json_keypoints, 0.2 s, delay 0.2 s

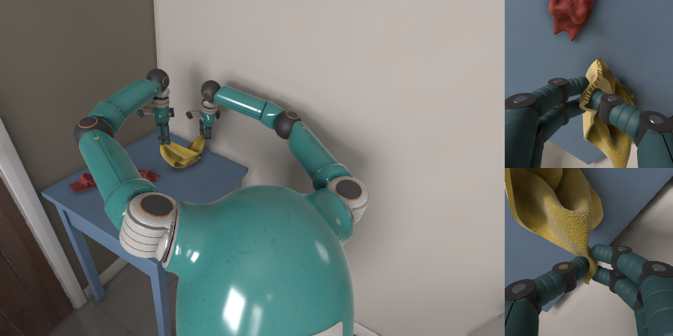R 660 31 941, 28 0 -96, 96 5 28, 0, tips 0 -8 142, 12 10 146, -12 8 145. L 608 195 952, -5 -6 -100, 100 -6 -4, 0, tips 0 6 142, 12 -8 145, -12 -7 145. Base. Camera -285 204 1530, 73 -32 -60, -28 -95 16
{"right": {"points": [626.2, 31.7, 1055.8, 650.4, 30.7, 937.8, 669.5, 31.8, 943.5], "thumb": [0.0, -7.6, 142.4], "index": [11.5, 10.4, 145.7], "middle": [-11.5, 8.1, 144.9]}, "left": {"points": [613.8, 201.5, 1071.3, 618.2, 194.3, 951.2, 598.3, 195.4, 952.1], "thumb": [0.0, 5.8, 142.4], "index": [11.5, -7.8, 144.5], "middle": [-11.5, -7.5, 144.9]}, "base": [0.0, 0.0, 0.000]}

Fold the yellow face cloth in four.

{"right": {"points": [628.6, 26.6, 1110.1, 663.0, 31.9, 994.8, 680.6, 37.9, 1002.1], "thumb": [0.0, 6.3, 135.3], "index": [11.5, -3.1, 140.0], "middle": [-11.5, -3.4, 139.8]}, "left": {"points": [577.3, 219.2, 1132.2, 586.9, 208.3, 1012.7, 567.5, 203.6, 1013.2], "thumb": [0.0, -7.5, 135.5], "index": [11.5, 3.8, 139.4], "middle": [-11.5, 4.5, 139.8]}, "base": [-0.1, 0.1, 0.000]}
